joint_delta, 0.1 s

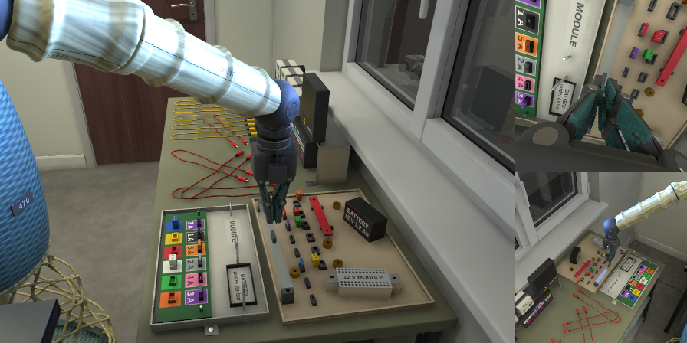R joints 133 9 47 97 -44 -59 -50, 712 77 116, 0 1 -100, 95 32 1, 4. Torso joints 488. Base. Camera 804 -603 620, -15 84 -51, 98 18 0

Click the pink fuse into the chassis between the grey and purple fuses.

R535539484580491523517496 B500500500
